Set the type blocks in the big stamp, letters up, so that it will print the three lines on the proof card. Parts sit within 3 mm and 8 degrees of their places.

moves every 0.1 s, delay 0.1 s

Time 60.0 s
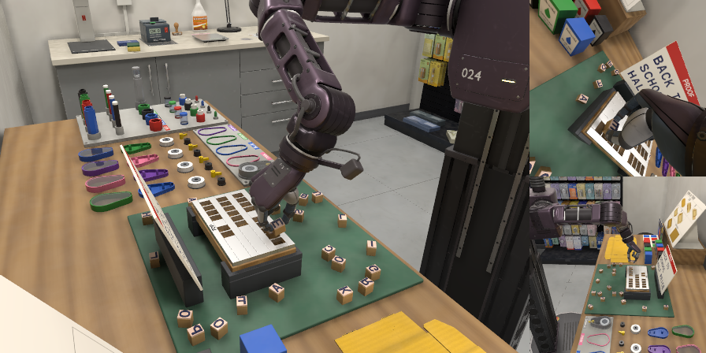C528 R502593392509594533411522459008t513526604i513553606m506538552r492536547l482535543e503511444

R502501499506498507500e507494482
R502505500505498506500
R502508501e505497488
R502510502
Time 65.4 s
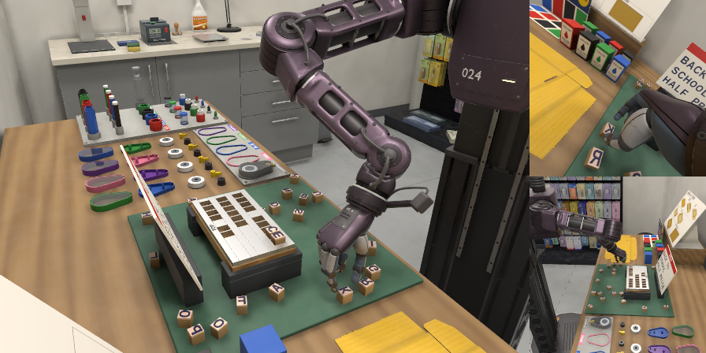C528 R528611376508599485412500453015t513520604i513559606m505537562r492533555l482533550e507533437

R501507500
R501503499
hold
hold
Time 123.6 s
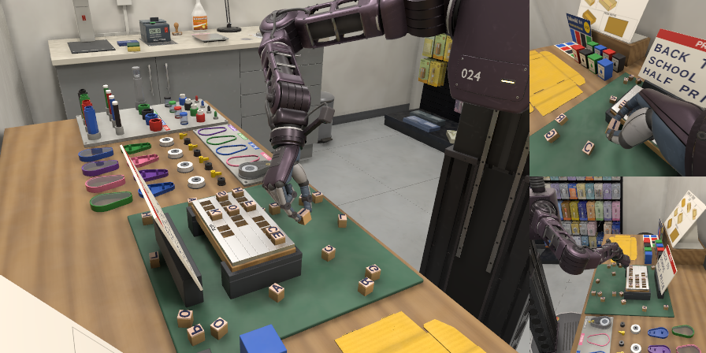C528 R508594404545584469424518437007t512527604i513554605m506538552r492535547l482535543e508535498

R471497498498517495500
R483501498499511497500
R492503499
R497503499500502500500
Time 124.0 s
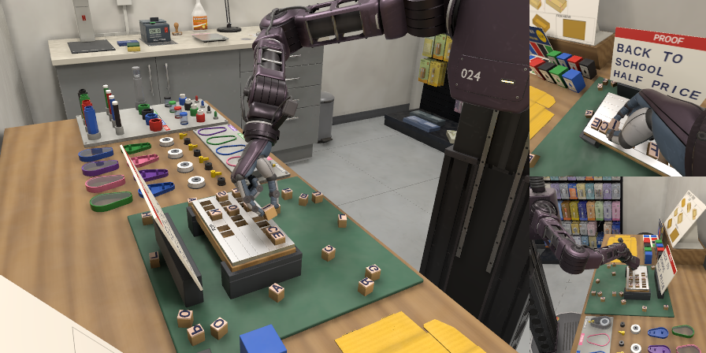C528 R497592403543580458414522454007t512527604i513554605m506538552r492535547l482535543e508535497

hold
hold
hold
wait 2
R503500501500502505500
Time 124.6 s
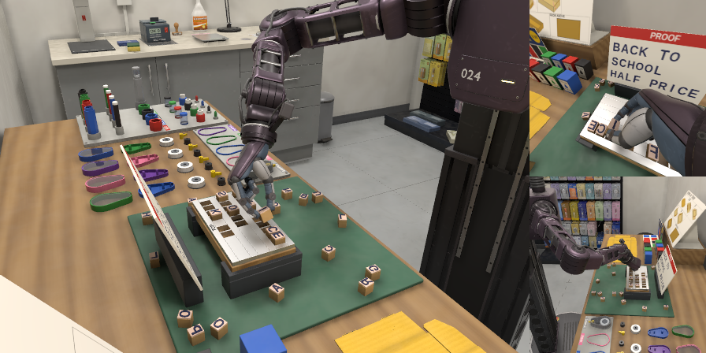C528 R496593403543580457414522455007t512527604i513554605m506538552r492535547l482535543e508536497

R504501501500504509500
R504504500500503507500
R503508499
R504509498500500501500
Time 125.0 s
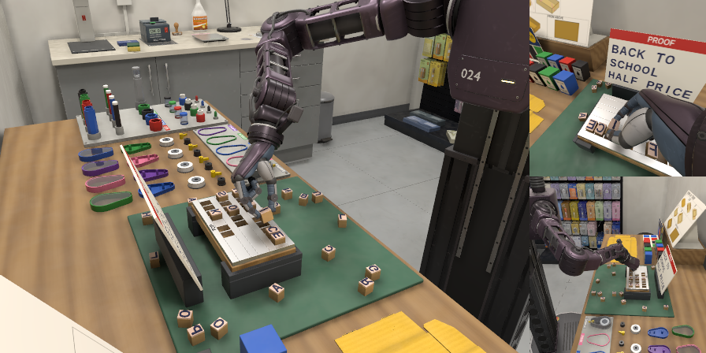C528 R497594403534583456410515458007t512527604i513554605m506538552r492535547l482535543e509538498

R504508498
R503506499
R501504500
R498502500
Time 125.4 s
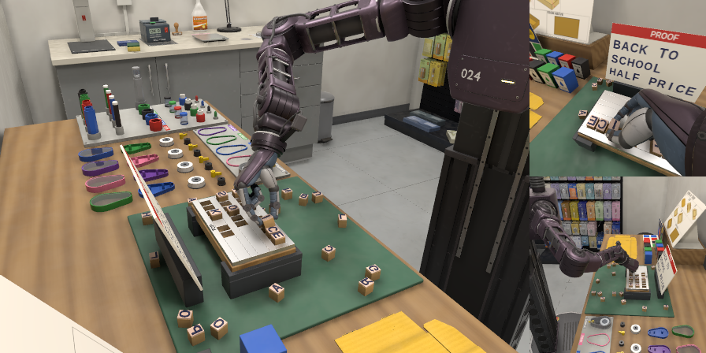C528 R498598403534583456410514458007t512527604i513554605m506538552r492535547l482535543e509539497

R496502501501500502500
R500502500504500510500
R505502498508500518500
R508503496509500522500e499511488
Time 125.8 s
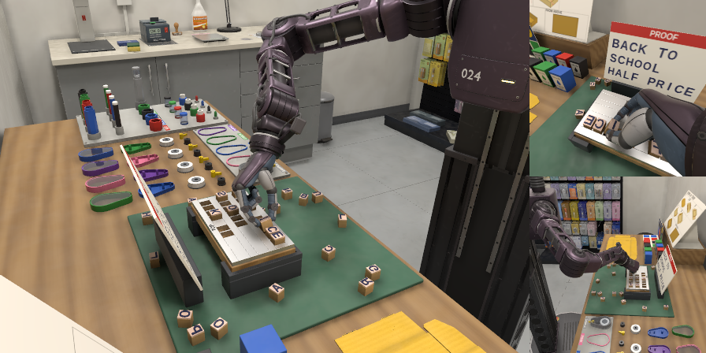C528 R497598403527587459410508458007t513526604i513554605m506538552r492535547l482535543e509541496

R507503496508500521500e498509486
R506502497505500513500e499507490
R503501498
R502501500501500501500
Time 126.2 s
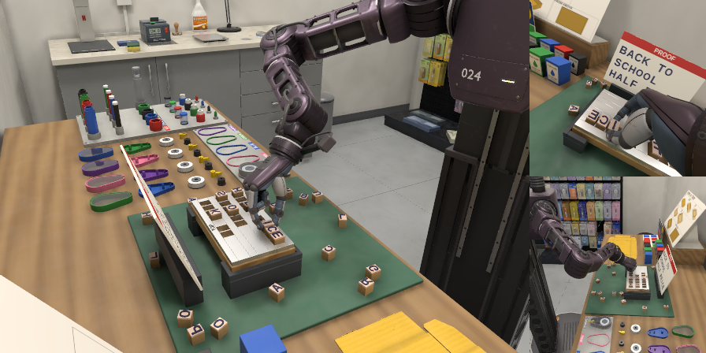C528 R498600402506594468409491458007t512526604i513554605m506538552r492535547l482535543e509544492

hold
hold
hold
Rt500506499i501494499
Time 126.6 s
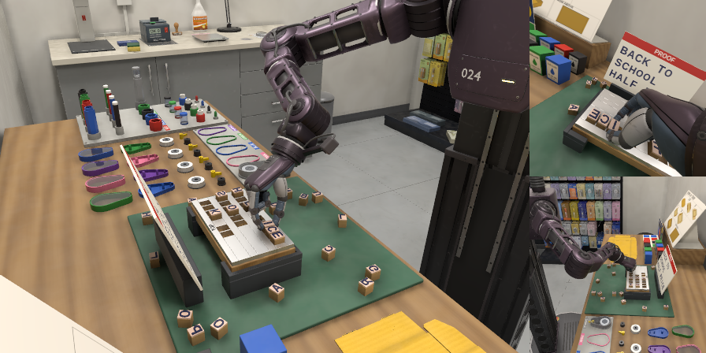C528 R498600403506595468410491458007t512527604i513554605m506538552r492535547l482535543e509544492

Rt500499500i500499500
Rt500497500i500502500
Rt500496500i500502500
hold
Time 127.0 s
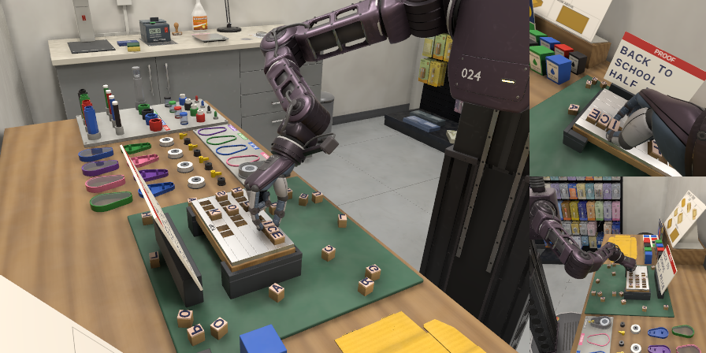C528 R498600403506595468410491458010t512525604i513557605m506538552r492535547l482535543e509544492

hold
R501500499
Rt500497501
hold
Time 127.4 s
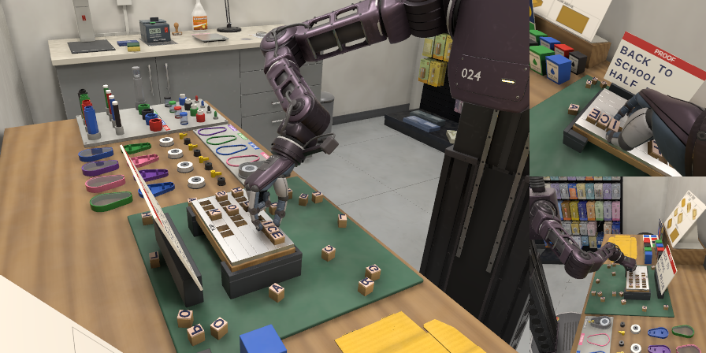C528 R498600403506595468410491458010t512524604i513557605m506538552r492535547l482535543e509544492

Rt500496501
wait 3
Rt499496500
hold
Rt499496500
hold
hold
R501492500
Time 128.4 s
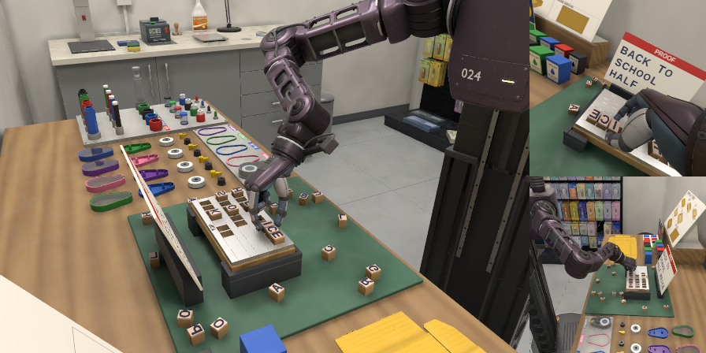C528 R498600403506595468410491458013t512522604i513557605m506538552r492535547l482535543e509544492

R500484501
R495480505501501501500m500499502r500500501l500500501
R489482512504502501500t501500501i500501500m500499505r500500503
R479486522507503502500r500499503l500498504
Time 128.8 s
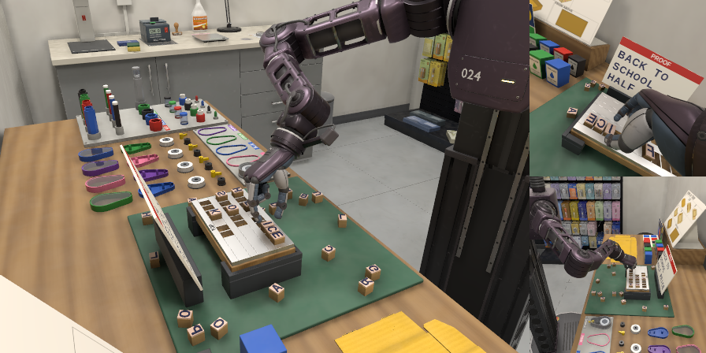C528 R497594404505595469409492459015t512520604i513557605m506537553r492535548l482535544e508540494

R471490530510504503500m500500505r500499506l500499503
R465495536512505503500m499500505l501498503
R463499539513505503500m499500505l501499502
R464504538513505503500m500499503l501499502
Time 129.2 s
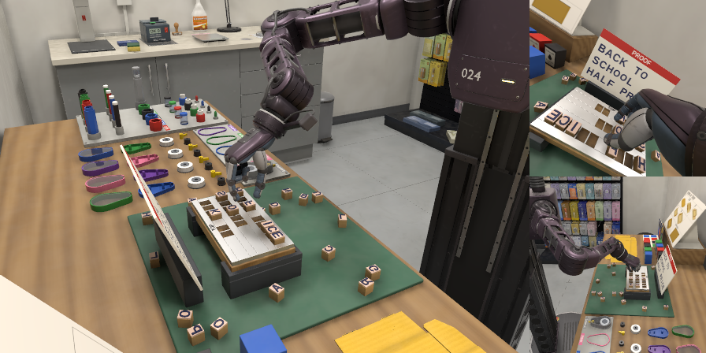C528 R485591417501599483407494463015t513520605i513558605m505536560r492534553l482533547e510534501

R466509536512505502500m500500502r500500502e503492509
R465517536513505502500l500500501e501495504
R465522537513505502500l500500501e500499500
R466524535513505502500
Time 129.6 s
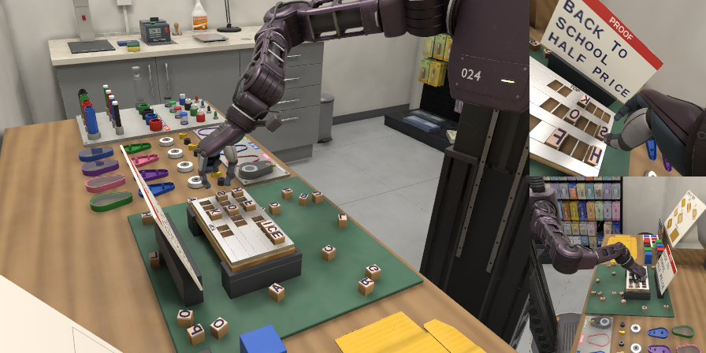C528 R472595431498600498405497468015t513520605i513558605m505536562r492534555l482532549e511532503

R471523531512504502500
R478520523509503502500
R486515516506502502500
R493510508503501501500
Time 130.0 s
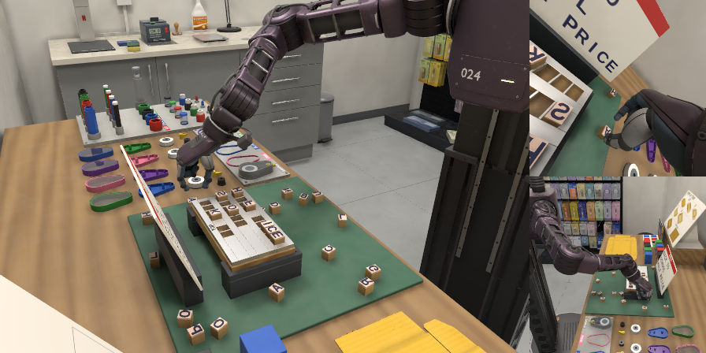C528 R459605445496599515404500474015t513520605i513558605m505536562r492534556l482532549e510534501

R498506503
R500503500501500500500
R501501499
hold
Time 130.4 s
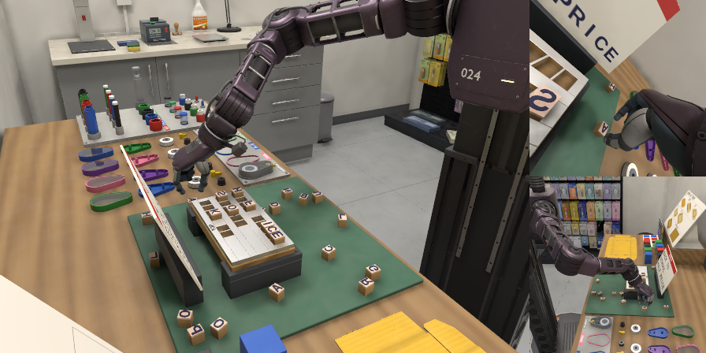C528 R458608447496599517403500474015t513520605i513558605m505536562r492534556l482532549e510535501

hold
hold
R501504499
R502508499
R502512500
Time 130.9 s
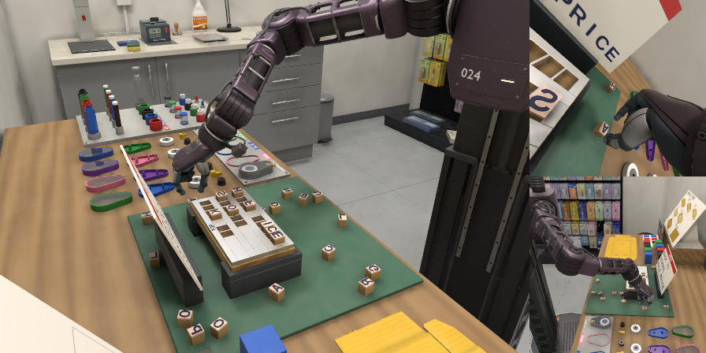C528 R458608446496598517403500474015t513520605i513558605m505536562r492534556l482532549e510535500

R501513500
R501511500
R501507499
hold
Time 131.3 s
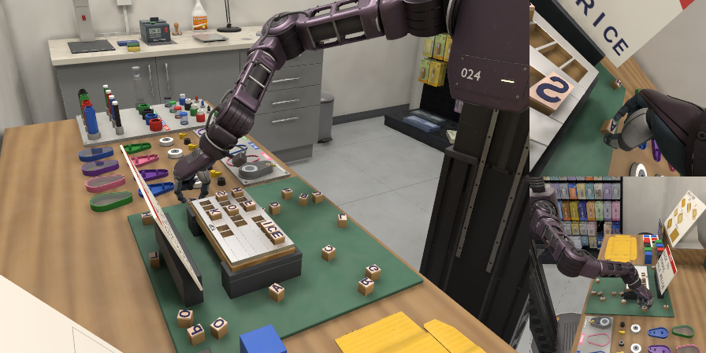C528 R458614446496598517403500474015t513520605i513558605m505536562r492534556l482532549e510538499

hold
hold
Rt500506500i500495500
hold
Rt500506500i500495500
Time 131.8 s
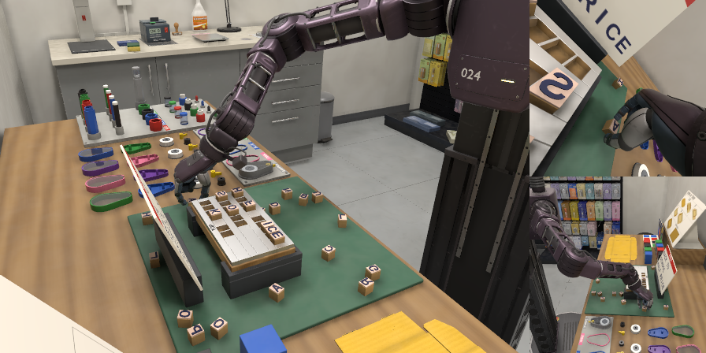C528 R458614446496598517403500474012t513522605i513556606m505536562r492534556l482532549e510538499

Rt500506500i501494500
Rt500505499i500495499
Rt500509497i501490497m500500498r500500498l500501499
Rt501514495i502486495m500500497l501500498
Rr500500497
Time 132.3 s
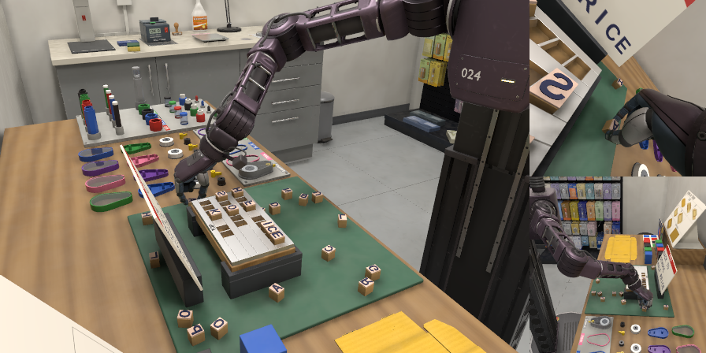C528 R458614446496598517403500474007t512525605i513553606m505536561r492534555l482533549e510538499

Rt502516495i503486495m500500497l501500498
Ri502486495m500500497r500500498l500500498
Rr500500498l500500498
hold
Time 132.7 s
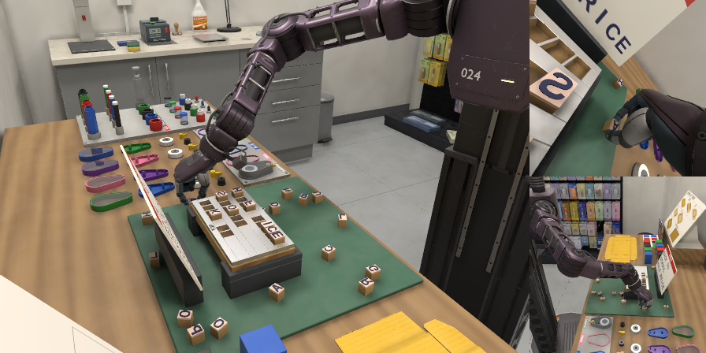C528 R458614446496598517403500474007t513526605i513553605m505536558r492534552l483533546e510538499

R501498500m500500497r500500498l500500498
R501491500
R501484500r499500498
R503482500500495500500m500501498r499500498l500501499
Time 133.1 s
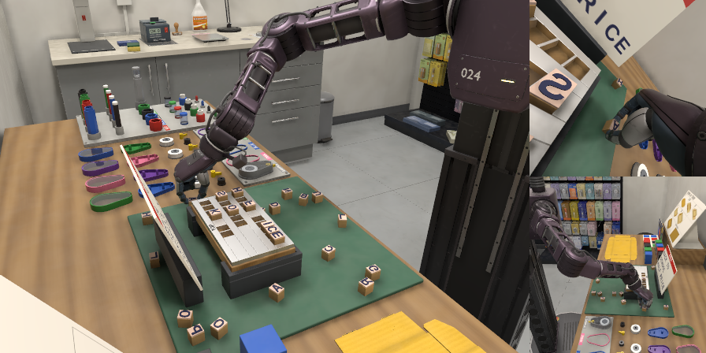C528 R458613447496598517403500474007t513526605i513553605m505537555r492534550l483533545e510538499

R506484501500488499500
R510488502501480498500
R513493504501474497500m500501499r500501499l500501499
R516496504502470496500
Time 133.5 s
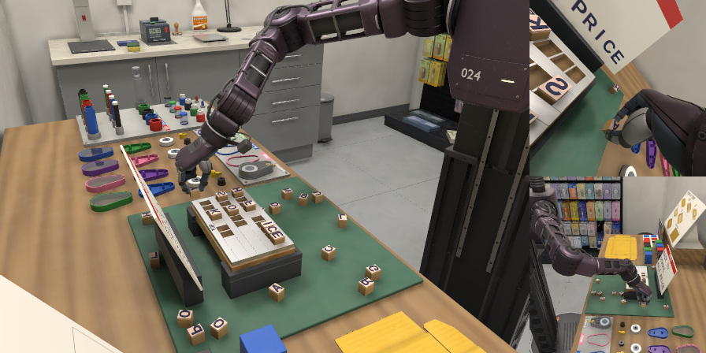C528 R461607447494598517410502456007t513526605i513553605m505537553r491534549l482533544e512533506

R516497504502468496500
R516498503503467497500
R516499504503467497500r500501499l500501500
R516498504503467498500
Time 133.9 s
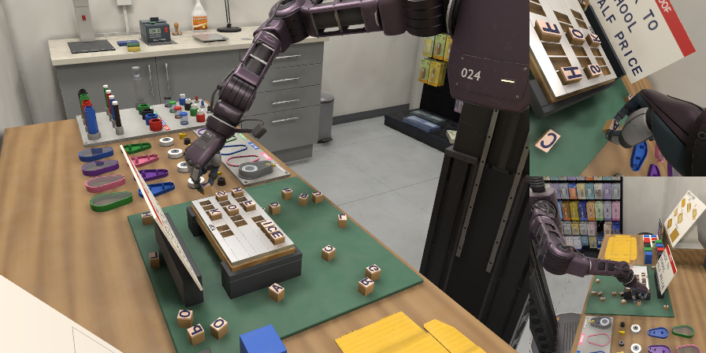C528 R467606449491598517438508422007t513526605i513553605m505538553r491535548l482534543e515529511

R516498504503467498500
R517498503504467499500
R517498503504467499500
R517498504505467499500
